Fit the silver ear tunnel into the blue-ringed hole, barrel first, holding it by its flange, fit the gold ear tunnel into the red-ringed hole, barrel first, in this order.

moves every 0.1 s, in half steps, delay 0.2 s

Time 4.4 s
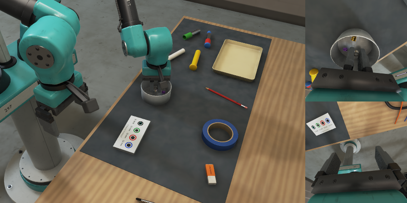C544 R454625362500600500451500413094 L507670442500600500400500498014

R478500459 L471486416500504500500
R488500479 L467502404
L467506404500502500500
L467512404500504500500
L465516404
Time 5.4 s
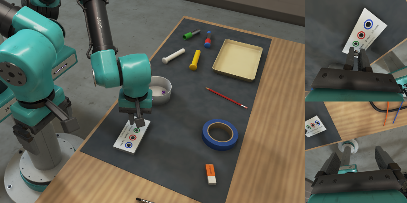C544 R448625351500600500451500413094 L491667397500600500400500503014

L484516454498502499500
L491516476
L499516491
L501512498
L500508500
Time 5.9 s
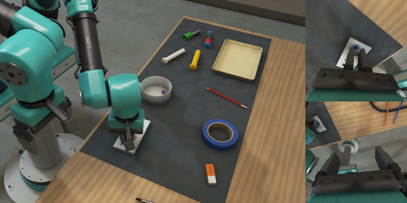C544 R448625351500600500451500413094 L486672383500600500400500505014

hold
hold
hold
L501504503
L501508503
L501510503
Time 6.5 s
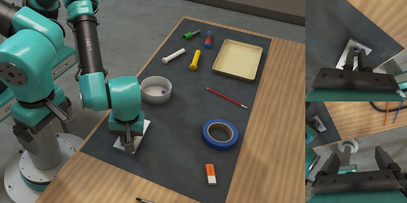C544 R448625351500600500451500413094 L486673383500600500400500505014

L502510501
L502512501
L502510501
L500510500
L499512502
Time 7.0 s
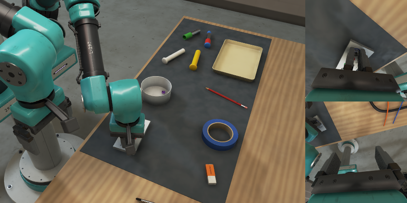C544 R448625351500600500451500413094 L487676384500600500400500505014

L499510502
hold
hold
L500500500
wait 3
L500500500500500500510
L500500500500500500507
hold
hold
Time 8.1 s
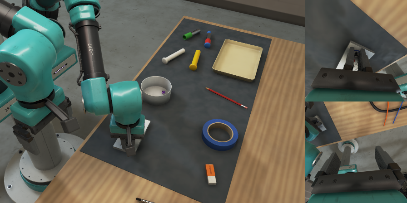C544 R448625351500600500451500413094 L487677384500600500400500505014

L500498500
L502494501
L508492501
L517496499
L520502498
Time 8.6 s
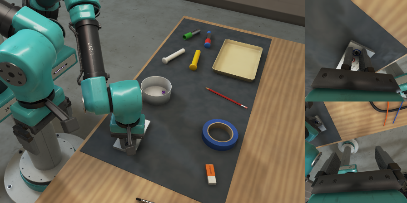C544 R448625351500600500451500413094 L487677384500600500400500505021

L511506499
L504508499
L500508500
L500506500
hold
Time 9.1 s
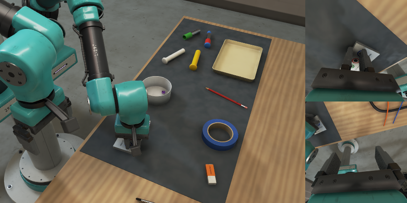C544 R448625351500600500451500413094 L490677384500600500400500505021

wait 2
L504490512503500499500
L510476527503502497500
R500500500 L519466551504502493500
L528464575507502492500
L532464587510502491500
